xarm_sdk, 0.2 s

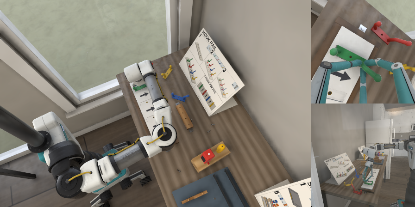R 548 206 62, 24 27 -93, 97 -17 19, 7, tips 0 -11 198, 8 5 198, -9 5 199. Base. Camera 350 -448 1176, 15 40 -90, 85 -51 -9
arm.set_servo_cartesian([547.9, 206.4, 62.4, 168.3, -17.3, 83.4])
arm.set_gripper_position(35)
arm.move_thumb(0.0, -10.6, 198.5)
arm.move_index(7.8, 5.0, 198.4)
arm.move_middle(-8.8, 5.1, 198.7)
base.move(0.0, 0.0, 0.0)

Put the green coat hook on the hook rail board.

arm.set_servo_cartesian([548.2, 206.6, 59.1, 168.3, -17.3, 83.4])
arm.set_gripper_position(0)
arm.move_thumb(0.0, 0.6, 194.5)
arm.move_index(-7.0, -1.3, 192.4)
arm.move_middle(7.3, -4.7, 191.7)
